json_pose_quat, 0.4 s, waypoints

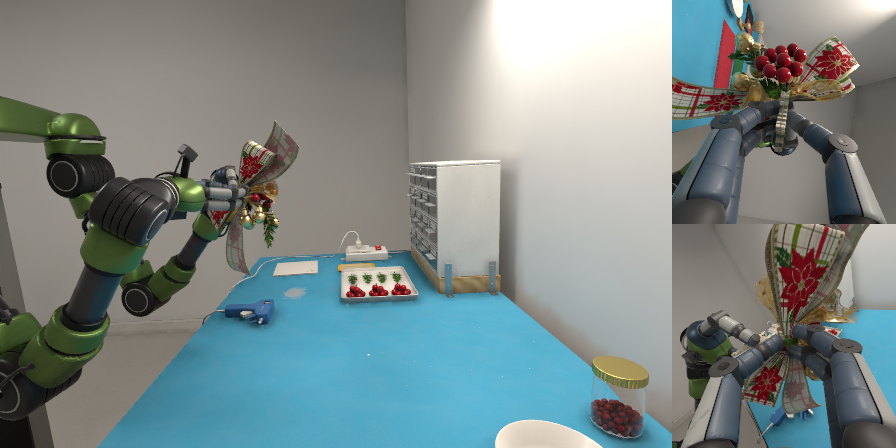R 596 -80 318, 60 80 -8, 75 -59 -31, 3, tips 0 -9 144, 12 15 148, -12 7 145. L 576 -33 316, 43 -90 -5, 10 -1 99, 1, tips 0 8 144, 12 -10 146, -12 -10 147. Camera 808 -790 364, -3 99 -17, 100 2 -6
{"right": {"position": [0.596, -0.080, 0.318], "rotation": [0.397, -0.701, -0.220, -0.551], "gripper": 0.003, "thumb": [0.000, -0.009, 0.144], "index": [0.012, 0.015, 0.148], "middle": [-0.012, 0.007, 0.145]}, "left": {"position": [0.576, -0.033, 0.316], "rotation": [0.677, 0.701, 0.189, 0.121], "gripper": 0.001, "thumb": [0.000, 0.008, 0.144], "index": [0.012, -0.010, 0.146], "middle": [-0.012, -0.010, 0.147]}}

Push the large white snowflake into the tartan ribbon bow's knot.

{"right": {"position": [0.597, -0.080, 0.317], "rotation": [0.395, -0.701, -0.219, -0.552], "gripper": 0.004, "thumb": [0.000, -0.010, 0.145], "index": [0.012, 0.011, 0.146], "middle": [-0.012, 0.010, 0.146]}, "left": {"position": [0.575, -0.033, 0.317], "rotation": [0.679, 0.700, 0.188, 0.120], "gripper": 0.000, "thumb": [0.000, -0.022, 0.124], "index": [0.012, 0.016, 0.132], "middle": [-0.012, 0.016, 0.132]}}
